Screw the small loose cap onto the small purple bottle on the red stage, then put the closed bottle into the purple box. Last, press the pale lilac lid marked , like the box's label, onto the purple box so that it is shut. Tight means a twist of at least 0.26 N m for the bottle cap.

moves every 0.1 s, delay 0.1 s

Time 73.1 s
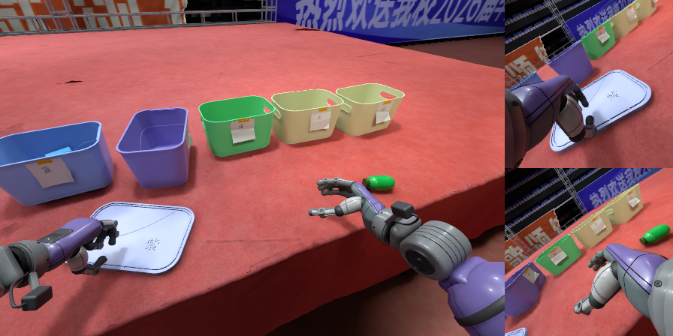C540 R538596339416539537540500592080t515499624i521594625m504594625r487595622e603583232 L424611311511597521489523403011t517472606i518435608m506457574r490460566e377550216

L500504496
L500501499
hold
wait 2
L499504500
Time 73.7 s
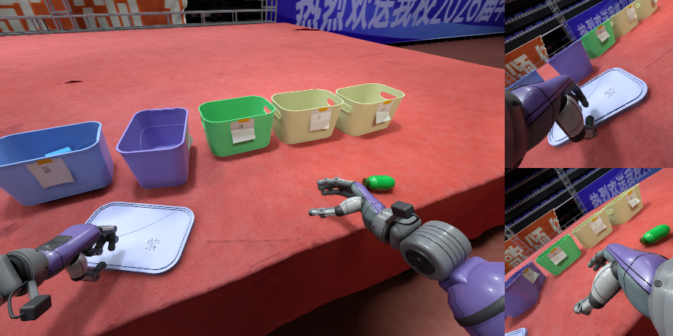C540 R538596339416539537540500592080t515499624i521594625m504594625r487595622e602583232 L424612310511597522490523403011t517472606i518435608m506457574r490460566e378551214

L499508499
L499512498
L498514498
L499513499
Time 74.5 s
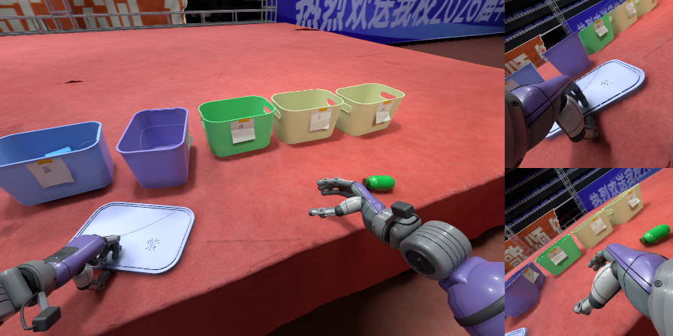C540 R538596339416539537540500592080t515499624i521594625m504594625r487595622e602583232 L423620309511597522490523403011t517472606i518435608m506457574r490460566e379555214

hold
L500503500t500498500i500503500e498496505
L500505500t500495500i500505500e496492509
Le496492507
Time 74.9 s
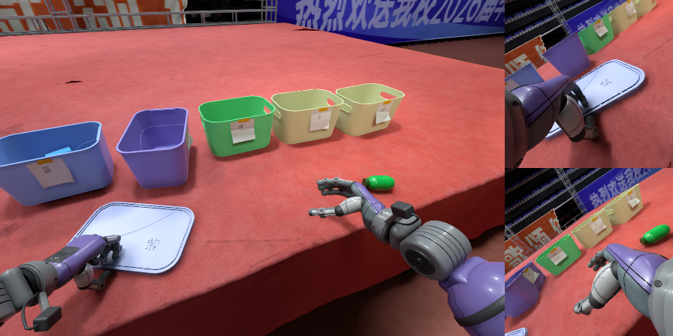C540 R538596339416539537540500592080t515499624i521594625m504594625r487595622e602583232 L423620309511597522490523403011t517472606i518435607m506457574r490460566e378555214

hold
Lt500499500i500504501
Lt500502500
hold
Lt500501500i500505501
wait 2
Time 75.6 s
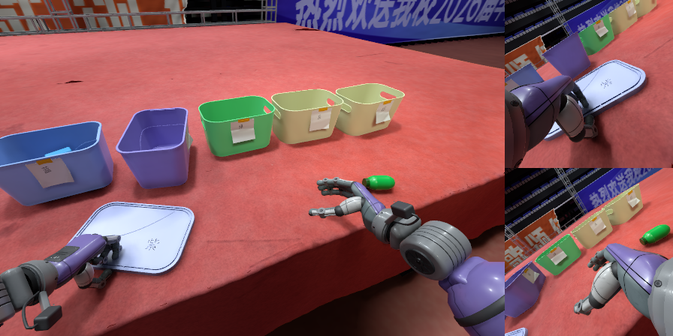C540 R538596339416539537540500592080t515499624i521594625m504594625r487595622e602583232 L423620310512597522490524403009t517471607i518437607m506457574r490460566e377552216

hold
Li501505501
hold
Li501505500
Li500505500
L500505497
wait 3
L499504498
L499503498t501495498i501504498r500500499
Lt502484493i503513493m500500497r500500497
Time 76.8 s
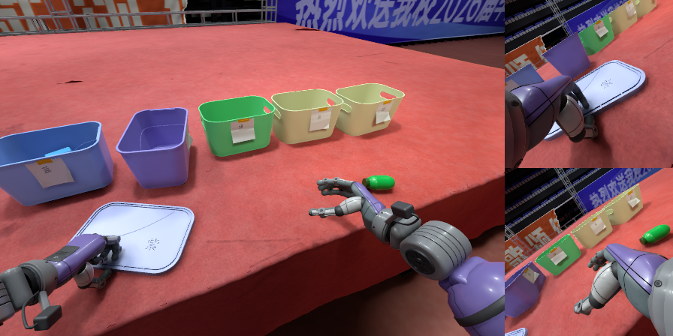C540 R538596339416539537540500592080t515499624i521594625m504594625r487595622e602583232 L423620309512597522490523403008t517471607i518439608m506457574r490460566e377552216

L500502498t503476487i505520487
Lt503476486i504519488m500500497r500500497
Li503520487m500500497r500500497
Lt503476485m500500497
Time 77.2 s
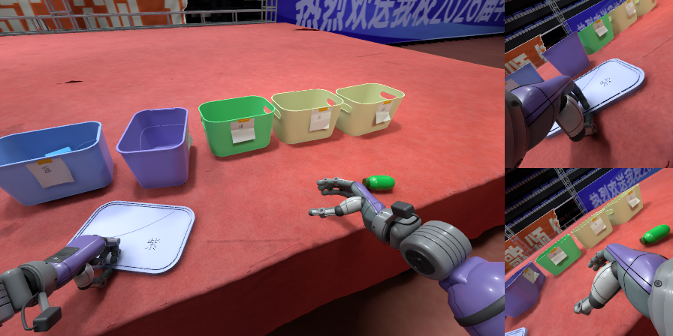C540 R538596339416539537540500592080t515499624i521594625m504594625r487595622e602583232 L423620309511597521490523403002t517467606i519442606m506457571r490460563e377552216

Lm500500497r500500497
Lt503477484m500500497r500500497
hold
Lt503477483i504521485m500500497r500499497
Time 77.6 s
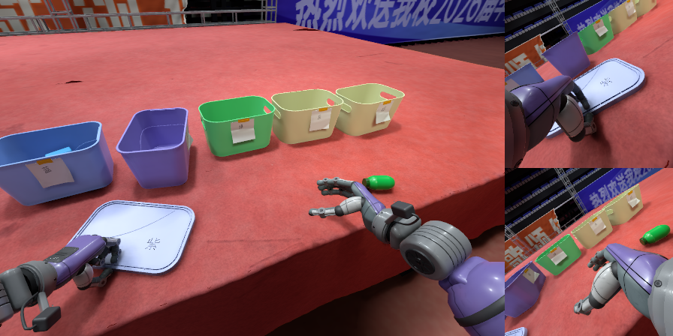C540 R538596339416539537540500592080t515499624i521594625m504594625r487595622e602583232 L423620309511597521490523403001t518466607i519442607m506457567r490460559e377552216

hold
Lm500500497
Lm500499498r500499499
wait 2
L499501501m500499499r500499499
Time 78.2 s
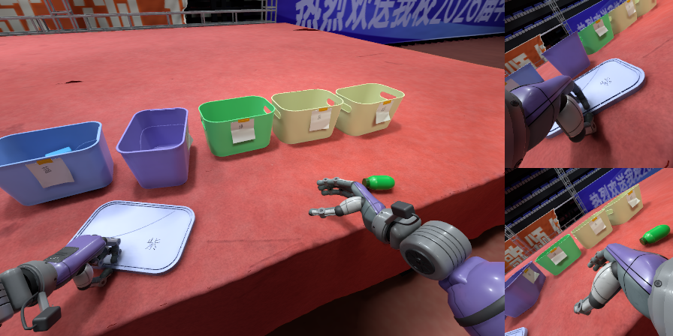C540 R538596339416539537540500592080t515499624i521594625m504594625r487595622e602583232 L423620309511597521490522403002t518466607i519442606m506456563r490458556e377552216

L499499501
L500495501
L500491500502500500500
L500488500504500500500
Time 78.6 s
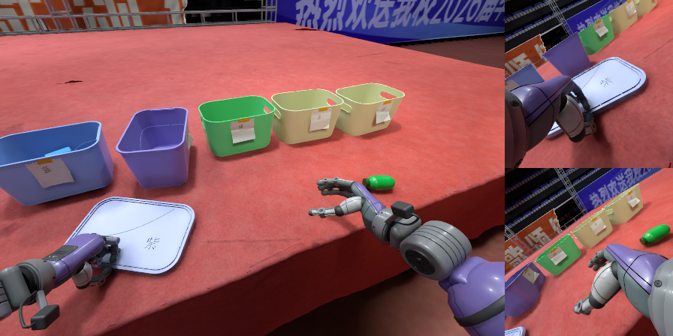C540 R538596339416539537540500592080t515499624i521594625m504594625r487595622e603583231 L423619309511597521490523403002t517466607i519443606m506455562r490457556e377551216

L500485500507500500500
L500485499508500499500
L500485499509500499500
L500489500507500499500
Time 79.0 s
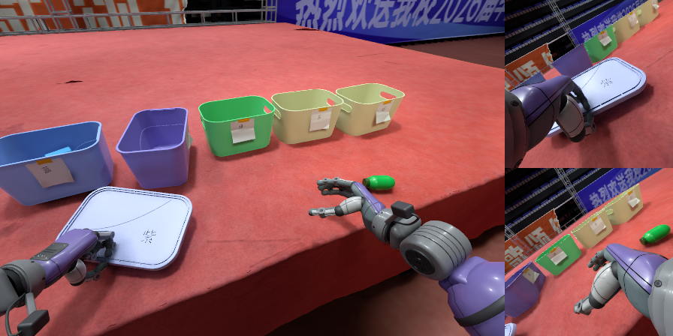C540 R538596339416539537540500592080t515499624i521594625m504594625r487595622e603583232 L423613309512594531490532406002t517466607i519443606m506455562r490457556e379552211

L501493500505500499500
hold
L500499500
hold
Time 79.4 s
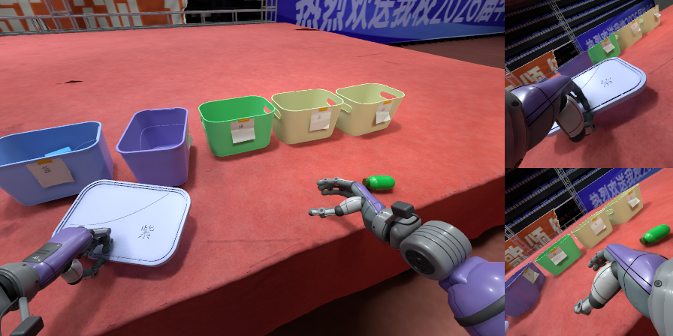C540 R538596339416539537540500592080t515499624i521594625m504594625r487595622e603583232 L423610309513592536491538408002t517466607i519443606m506455562r490457556e381554206

hold
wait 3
L500500499
hold
hold
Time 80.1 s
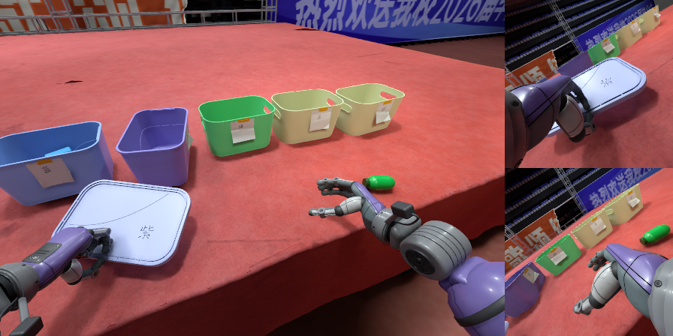C540 R538596339416539537540500592080t515499624i521594625m504594625r487595622e603583231 L423610309513592536491537408002t517466607i519443606m506455562r490457556e381554206

hold
L499497502501499500500
L498493504502498499500
L496487508504495498500
L494483512505493498500
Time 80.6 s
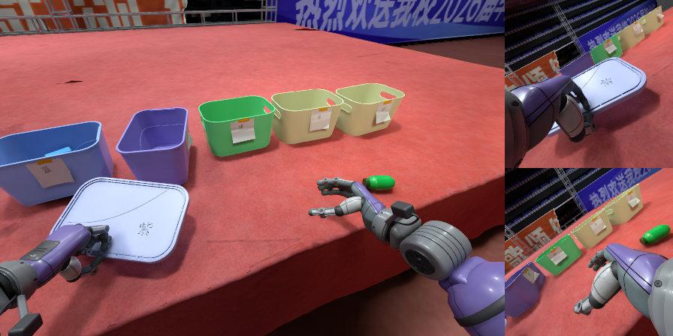C540 R538596339416539537540500592080t515499624i521594625m504594625r487595622e603583232 L423608310513591538493539408002t517466607i519443606m506455562r490457556e381554205

L493478518506490498500
L494475524506487498500e502519512
L498475529505486498500e496513528
L503476532504485498500e490503545
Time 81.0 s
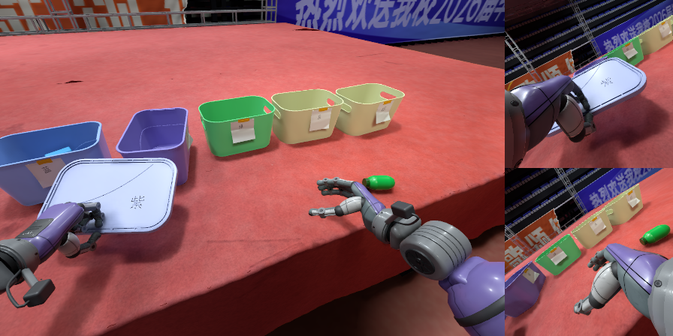C540 R538596339416539537540500592080t515499624i521594625m504594625r487595622e602583232 L420598319509588547509547412002t517466607i519443606m506455562r490457556e382560207

L508479533502484498500e484484563
L512481533500484499500e481457580
L517484530499485499500e490438590
L520486528498485499500t504477481i504520486
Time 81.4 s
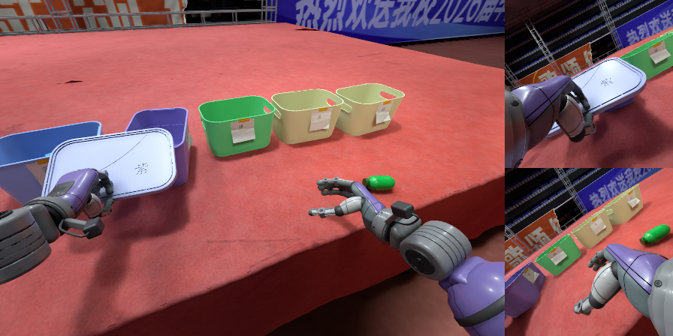C540 R538596339416539537540500592080t515499624i521594625m504594625r487595622e603583232 L424589334500587550530548417002t517466607i519443606m506455562r490457556e376553233

Re500500500 L522486527497485499500e522443584
L524486527496484498500e533455576
L526489524495484497500e540465565
L525489523495484497500e542470554
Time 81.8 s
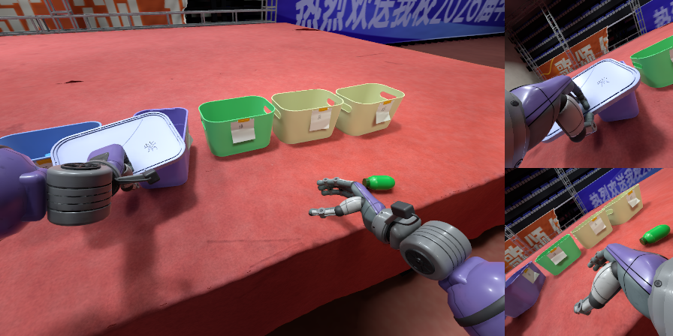C540 R538596339416539537540500592080t515499624i521594625m504594625r487595622e602583231 L433584345491589544550542424002t519466607i519443607m506455562r490457556e383529269

L521490520496484498500
L518492518496485498500
L516492517497485498500
L514493517497484498500
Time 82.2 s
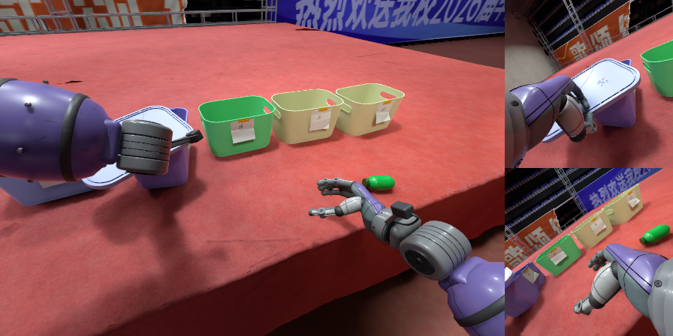C540 R538596339416539537540500592080t515499624i521594625m504594625r487595622e602583231 L441581353486592536568536436002t519466607i519443607m506455562r490457556e399519288

L512494516497484497500
L511495516497484497500e530495518
L509496516498484497500e530495516
L508496516498484497500
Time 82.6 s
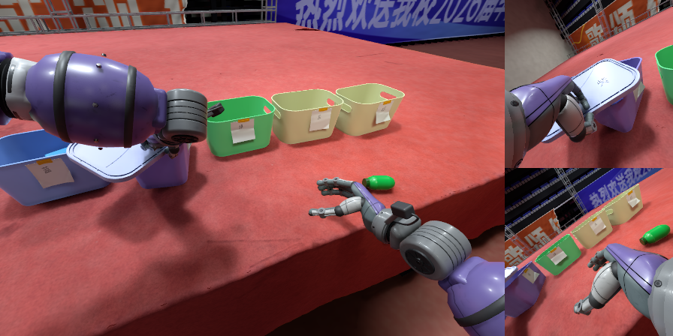C540 R538596339416539537540500592080t515499624i521594625m504594625r487595622e602583231 L446578360482594528583530453002t519466607i519443607m506455562r490457556e413517298

L507496515498484497500
L506496515499484497500
L505497515499485497500
L505497515499485497500
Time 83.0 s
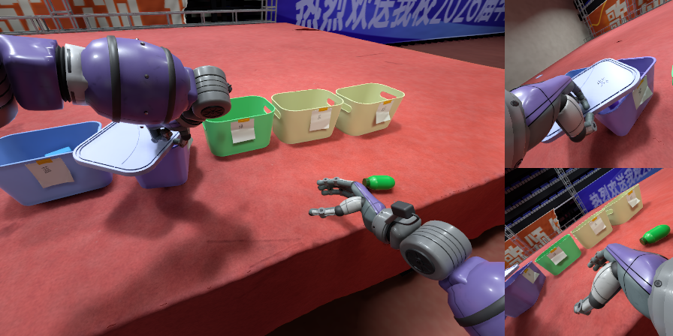C540 R538596339416539537540500592080t515499624i521594625m504594625r487595622e602583231 L449577366481596520593524474002t519466607i519443607m506455562r490457556e424518303

L504497516499484497500
L503498515499484497500
L503498515500484497500
L502498515500485497500
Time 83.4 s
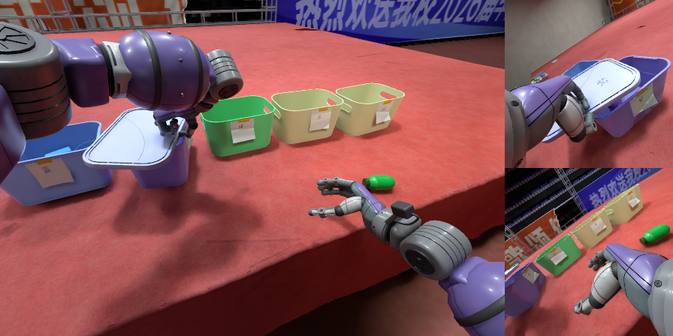C540 R538596339416539537540500592080t515499624i521594625m504594625r487595622e602583231 L450576373482597514598519497002t519466607i519443607m506455562r490457556e436521307

L501500513501487497500
L501502510501488498500
L500504507500491498500
L500505505500495499500
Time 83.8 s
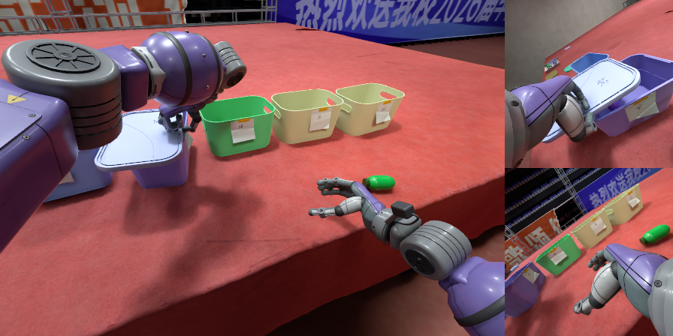C540 R538596339416539537540500592080t515499624i521594625m504594625r487595622e602583231 L451576378484598510598515516002t519466607i519443607m506455562r490457556e449525310

L500505503501497500500
L500504502
L500502501
hold
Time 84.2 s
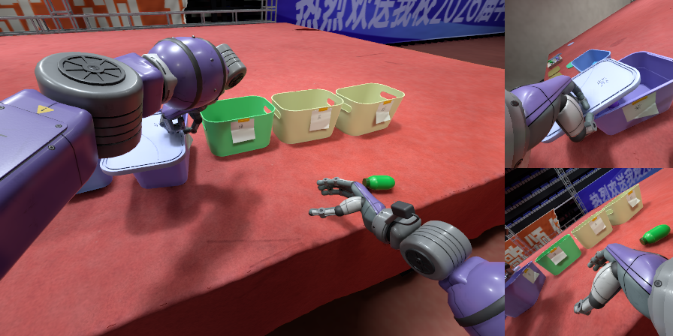C540 R538596339416539537540500592080t515499624i521594625m504594625r487595622e602583231 L451578379484598510597514520002t519466607i519443607m506455562r490457556e455528310

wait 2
L500500501500501500500
L500501503500502501500
L500502506500503501500
L500503508501504501500
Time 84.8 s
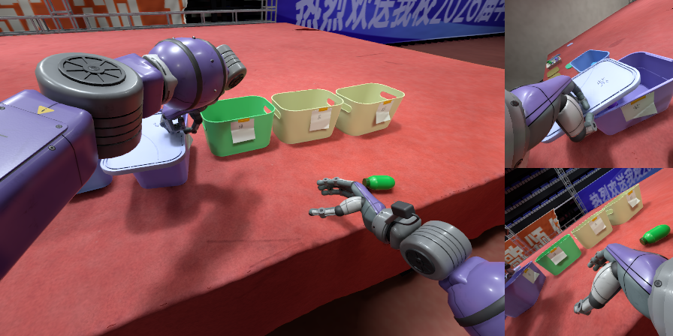C540 R538596339416539537540500592080t515499624i521594625m504594625r487595622e603583232 L451579379484598511597514518002t519466607i519443607m506455562r490457556e455529310

L500503509501505502500
L500503508501505502500
L500504508501504502500
L500505507501503501500
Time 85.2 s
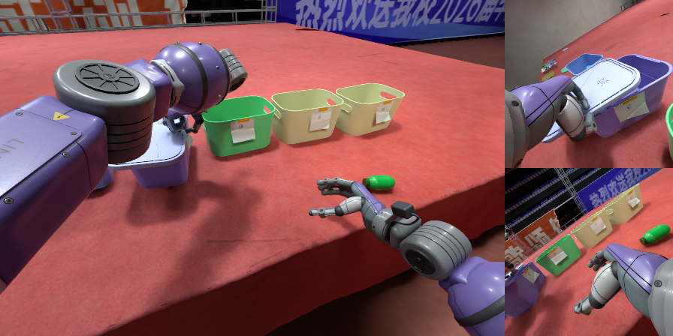C540 R538596339416539537540500592080t515499624i521594625m504594625r487595622e602583231 L451580383482598513598516512002t519466607i519443607m506455562r490457556e458531310

L500506504501502501500
L499505502
L498505500501501500500t501477481i504520487
L499504500501501499500
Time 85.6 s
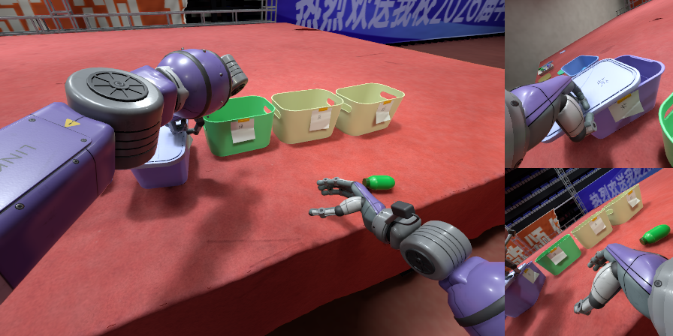C540 R538596339416539537540500592080t515499624i521594625m504594625r487595622e603583231 L451582385482597514598517509002t519466607i519443607m506455562r490457556e459533310

L498502500500500498500
L499501499500500497500
L500500499500500497500
L500500500500500497500
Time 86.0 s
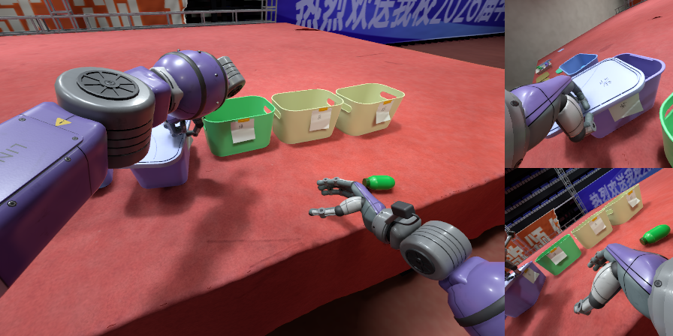C540 R538596339416539537540500592080t515499624i521594625m504594625r487595622e602583231 L450583385484598515599515508002t518466608i519443607m506455562r490457556e456532310

hold
hold
hold
hold
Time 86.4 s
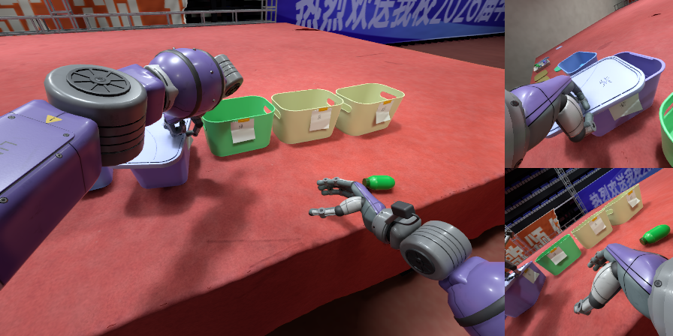C540 R538596339416539537540500592080t515499624i521594625m504594625r487595622e602583231 L450583385487598515599512508001t518465607i519443607m506455562r490457556e455532310

hold
hold
hold
hold
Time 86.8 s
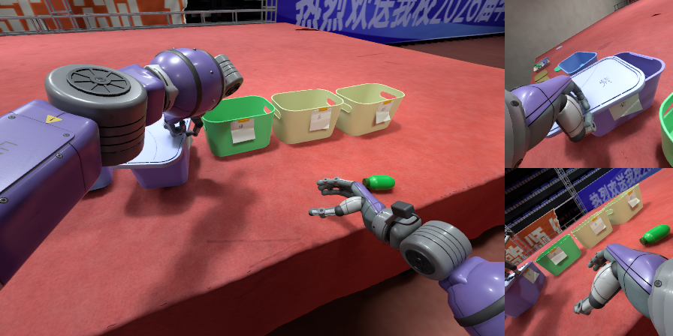C540 R538596339416539537540500592080t515499624i521594625m504594625r487595622e602583231 L450583385487598515599512508001t518465607i519443607m506455562r490457556e455532310

hold
hold
hold
hold
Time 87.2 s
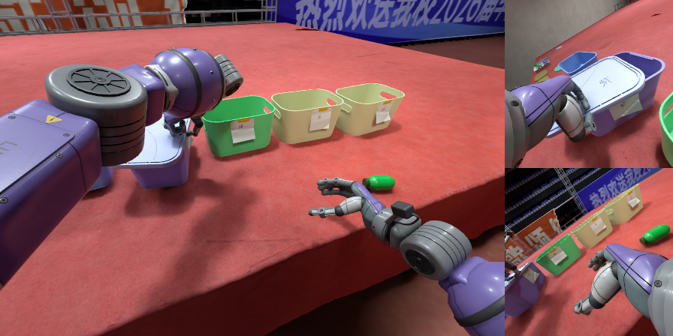C540 R538596339416539537540500592080t515499624i521594625m504594625r487595622e602583231 L450583385487598515599512508001t518465607i519443607m506455562r490457556e455532310

hold
hold
hold
L500499500
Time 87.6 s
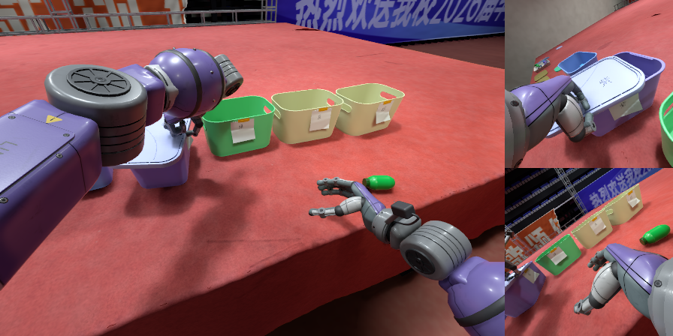C540 R538596339416539537540500592080t515499624i521594625m504594625r487595622e602583231 L451583385487598515599512508001t518465607i519443607m506455562r490457556e455532310

L500498500500499500500
hold
L500499500500498499500
L500499500501497499500
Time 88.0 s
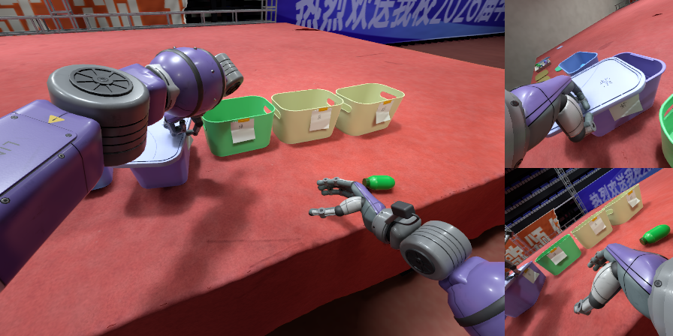C540 R538596339416539537540500592080t515499624i521594625m504594625r487595622e602583231 L451583385487598515599512510001t517465607i519443607m506455562r490457556e455532310

L500499499501497500500
L500499499500497500500
L500499500500497499500
L501500500501497499500
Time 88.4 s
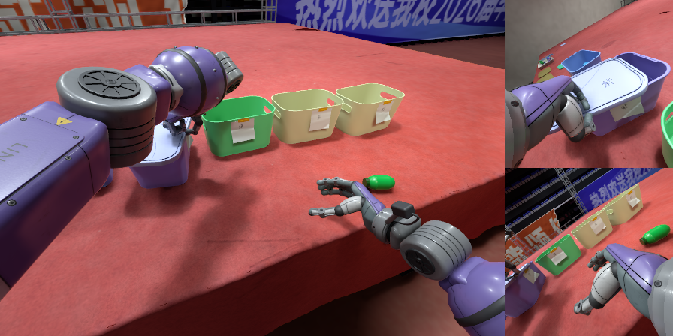C540 R538596339416539537540500592080t515499624i521594625m504594625r487595622e602583231 L451582385487598515598511514001t517465607i519443607m506455562r490457556e457532310

hold
L500501500500499499500
L499502500
L500502500500500498500
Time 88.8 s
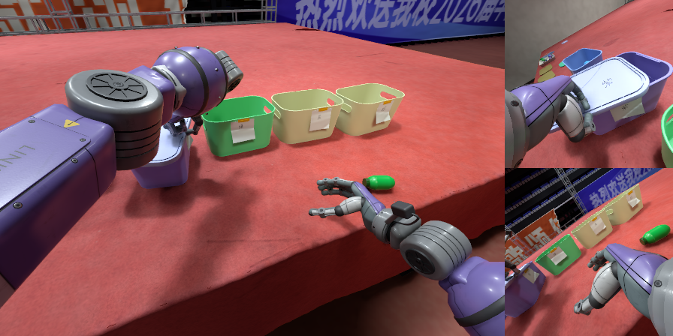C540 R538596339416539537540500592080t515499624i521594625m504594625r487595622e602583232 L451583385488598516598510517001t516465607i519443607m506455562r490457556e459533310

L500501500501500498500
hold
L499500500500500499500
hold
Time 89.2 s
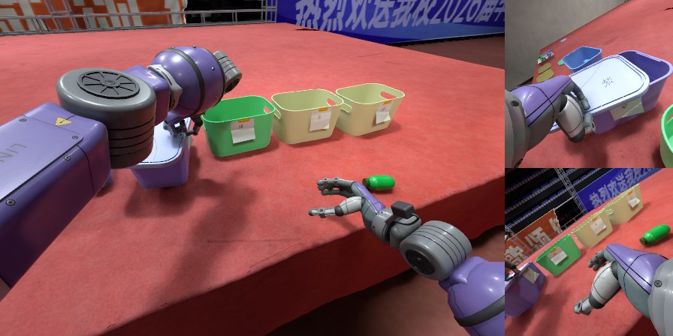C540 R538596339416539537540500592080t515499624i521594625m504594625r487595622e603583232 L451583385489598516598508517001t516465607i519443607m506455562r490457556e457532310

L500500500
hold
hold
hold
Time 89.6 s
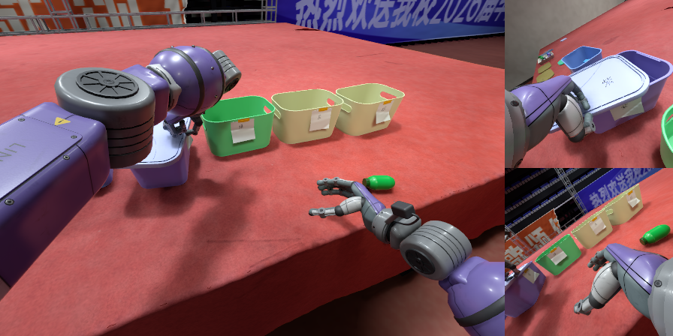C540 R538596339416539537540500592080t515499624i521594625m504594625r487595622e602583232 L451583385489598516598508517001t516465607i519443607m506455562r490457556e457532310

hold
hold
hold
hold
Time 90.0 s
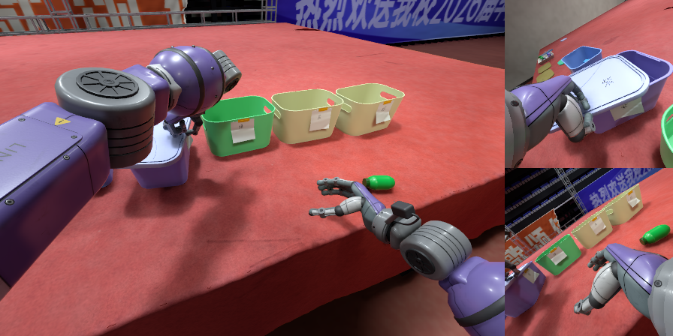C540 R538596339416539537540500592080t515499624i521594625m504594625r487595622e602583231 L451583385489598516598508517001t516465607i519443607m506455562r490457556e457532310

L500500500500500501500
L500500500499501503500
L499501500499501504500
L499500500499501504500
L498500500t504478482i504521485
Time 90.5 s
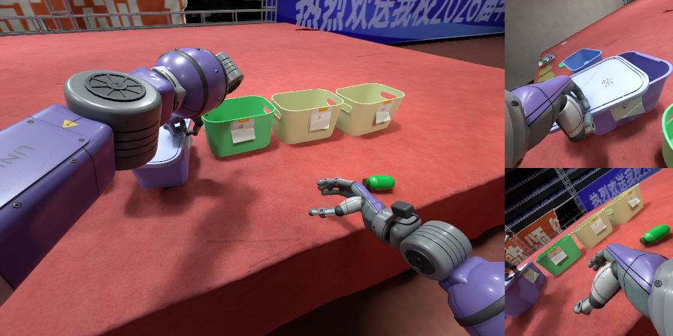C540 R538596339416539537540500592080t515499624i521594625m504594625r487595622e602583231 L450583385486598515598512516001t517465607i519443608m506455562r490457556e459533310

hold
L498500500
hold
hold
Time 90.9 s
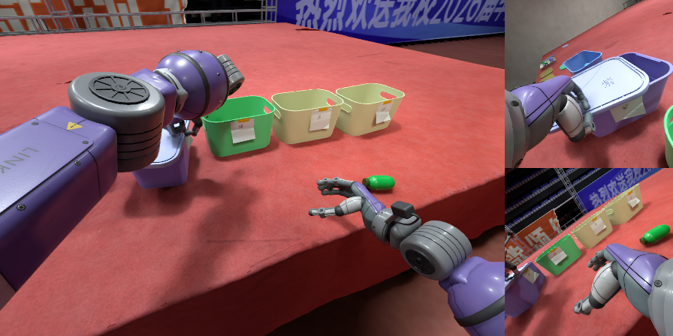C540 R538596339416539537540500592080t515499624i521594625m504594625r487595622e602583231 L450583385484598515598514515001t517465607i519443608m506455562r490457556e459534310

L499500501501501500500
L499500502501502499500
L499499504500503498500
L500499505500503498500
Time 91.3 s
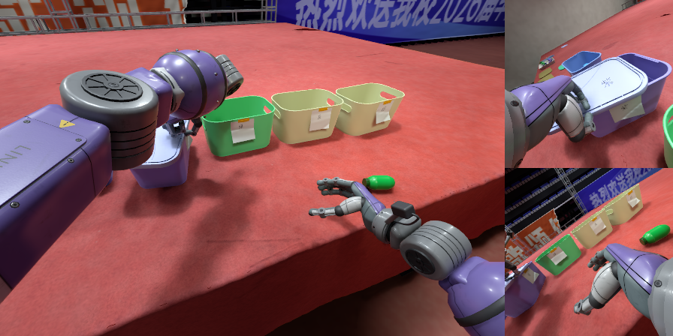C540 R538596339416539537540500592080t515499624i521594625m504594625r487595622e602583231 L449583385485597516598513514001t517465607i519443608m506455562r490457556e457533310

L500500506500504498500
L499500506500504498500
L499500506500504498500
L500500505500504498500
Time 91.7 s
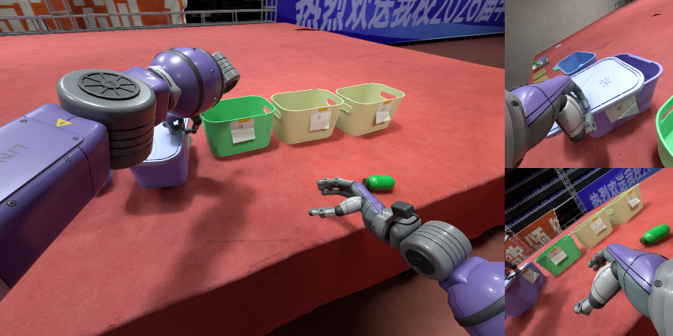C540 R538596339416539537540500592080t515499624i521594625m504594625r487595622e602583231 L449583387489598517599510509001t518465607i519443608m506455562r490457556e457533310

L500500505500504498500
L500500504500503499500
hold
L500501501
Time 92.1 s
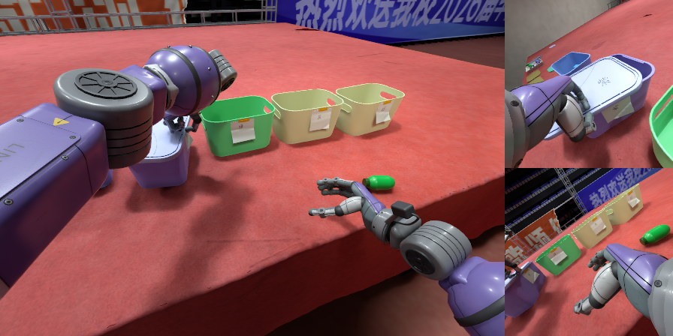C540 R538596339416539537540500592080t515499624i521594625m504594625r487595622e603583232 L449583389492598517600508504001t518465607i519443607m506455562r490457556e457533310

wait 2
Lt503481487i503516489
Lt501493496i501506497
Lt500501500i500499500
Lt500502500
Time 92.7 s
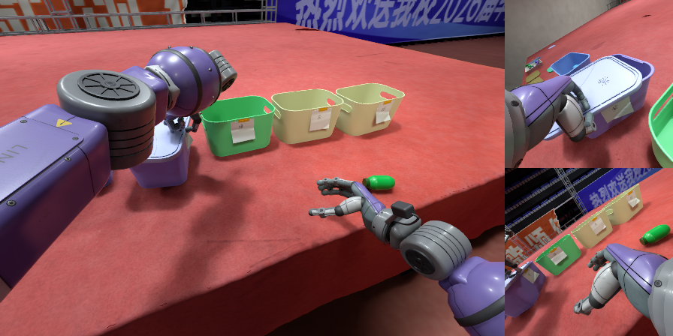C540 R538596339416539537540500592080t515499624i521594625m504594625r487595622e602583231 L449583390491598517600508503001t518465607i519443607m506455562r490457556e457533310

Lt500502500i500497500
Lt500503500i500497500
Lt500507500i499492500m500501505r500502504
Lt500505500i499494500m500502507r500503506
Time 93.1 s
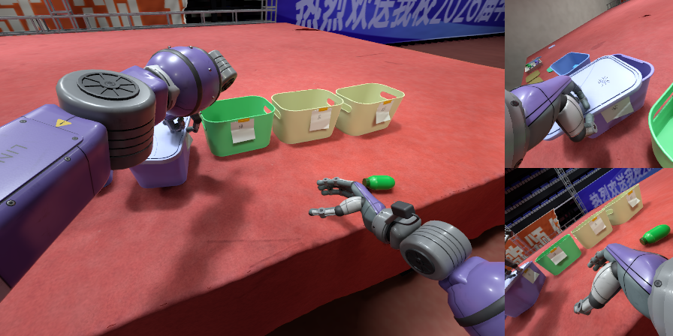C540 R538596339416539537540500592080t515499624i521594625m504594625r487595622e602583231 L449583390492598517600508503006t518468607i519440607m506455562r490457556e457533310

Lt499503499m500501508r500503507
Li499499500m500500506r500501506
Lm500500505r500500504
Lr500499503
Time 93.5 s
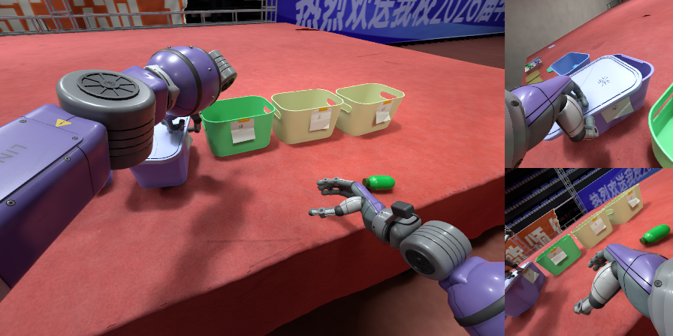C540 R538596339416539537540500592080t515499624i521594625m504594625r487595622e602583231 L449583390492598517600508503012t517472606i518435607m506456571r490460564e457533310

hold
Lm500500501
L500499500
L500496499
L501492498
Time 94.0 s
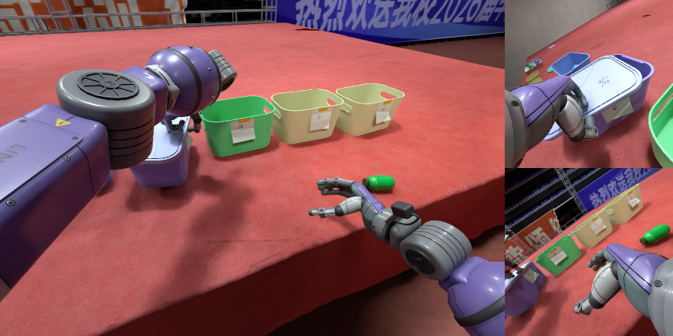C540 R538596339416539537540500592080t515499624i521594625m504594625r487595622e602583231 L449583390492598517600508503011t517472606i517435607m506457574r490459566e457533310

L500489496500502500500e486485501
L500487494499504502500
L497489490498508504500
L496494486497512506500
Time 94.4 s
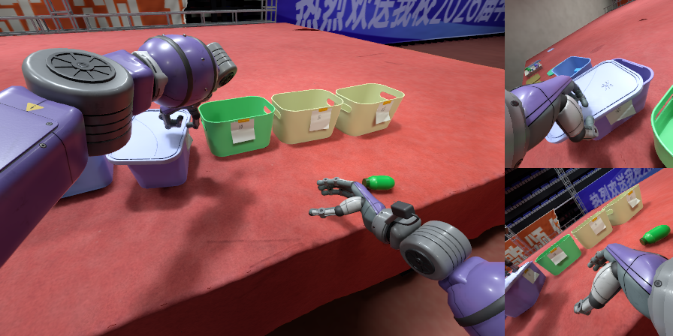C540 R538596339416539537540500592080t515499624i521594625m504594625r487595622e602583232 L449578388490598517599510499011t517472606i517435607m506457574r490459566e452528310

L494496483497515507500
L494498482496516507500
L494499482496516507500
L493500482496516508500
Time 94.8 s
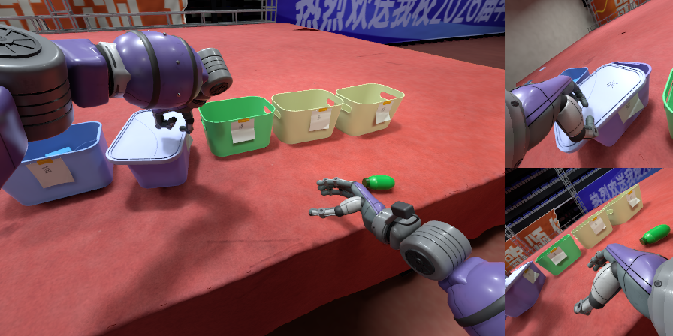C540 R538596339416539537540500592080t515499624i521594625m504594625r487595622e602583232 L447577380484597515595520477011t517472606i517435607m506457574r490459566e437521308

L493500481496517508500e474488490
L493500481497517507500
L493500479498517506500
L492501478500517505500
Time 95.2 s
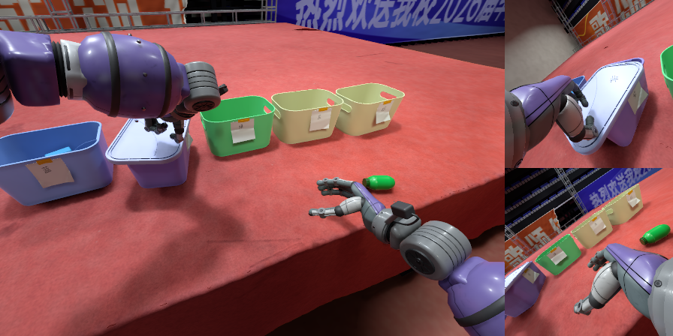C540 R538596339416539537540500592080t515499624i521594625m504594625r487595622e602583232 L443576372476596516583529453011t517472606i517435607m506457574r490459566e424517303

L490503476501518504500
L490504476501518503500
L490504475502518502500e461509476
L491504476502517502500e460516474
